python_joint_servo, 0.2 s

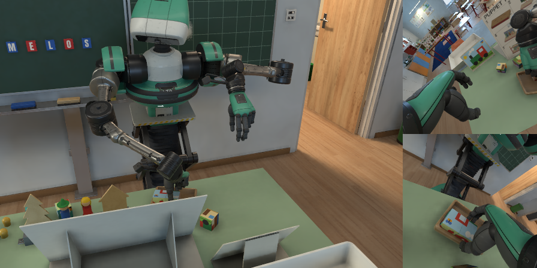R joints 81 15 -83 53 108 -101 -120, 497 -61 46, -1 2 -100, -93 36 2, 56, tips 15 11 124, 24 82 126, 7 82 125, -10 41 64, -22 40 57. L joints 91 63 -69 129 63 -87 63, 471 174 249, 0 0 -100, -100 0 0, 59, tips 15 -10 124, 24 -85 125, 6 -85 125, -10 -40 66, -22 -39 59. Torso joints 221. Camera 1440 -246 772, -85 26 -45, 28 96 1
right.servo_j([1.415, 0.260, -1.444, 0.930, 1.882, -1.760, -2.095])
right.gripper.move(0.056)
right.move_thumb(0.015, 0.011, 0.124)
right.move_index(0.024, 0.082, 0.126)
right.move_middle(0.007, 0.082, 0.125)
right.move_ring(-0.010, 0.041, 0.064)
right.move_little(-0.022, 0.040, 0.057)
left.servo_j([1.593, 1.101, -1.212, 2.254, 1.097, -1.513, 1.105])
left.gripper.move(0.059)
left.move_thumb(0.015, -0.010, 0.124)
left.move_index(0.024, -0.085, 0.125)
left.move_middle(0.006, -0.085, 0.125)
left.move_ring(-0.010, -0.040, 0.066)
left.move_little(-0.022, -0.039, 0.059)
torso.move(0.221)

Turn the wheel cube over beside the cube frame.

right.move_ring(-0.010, 0.041, 0.065)
right.move_little(-0.022, 0.040, 0.058)
left.gripper.move(0.062)
left.move_thumb(0.015, -0.008, 0.124)
left.move_index(0.024, -0.086, 0.125)
left.move_ring(-0.010, -0.040, 0.067)
left.move_little(-0.022, -0.039, 0.060)
